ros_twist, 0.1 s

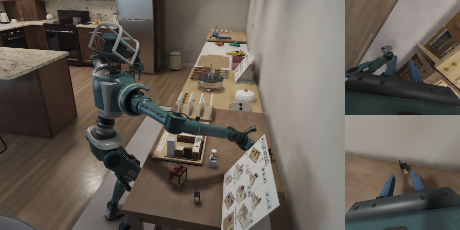R 522 -701 87, 80 -28 -54, -33 -94 0, 41. L 350 361 188, 0 1 -100, 95 -32 -1, 30. Base. Camera -499 -1367 855, 51 73 -46, 83 -56 1

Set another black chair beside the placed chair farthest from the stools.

right_twist: {linear: {x: 0.009, y: -0.010, z: -0.001}, angular: {x: -0.02, y: 0.00, z: -0.01}}
right_gripper: {position: 0.041}
left_twist: {linear: {x: 0.000, y: 0.000, z: 0.000}, angular: {x: 0.00, y: 0.00, z: 0.00}}
left_gripper: {position: 0.030}
cmd_vel: {linear: {x: 0.000, y: 0.000}, angular: {z: 0.00}}
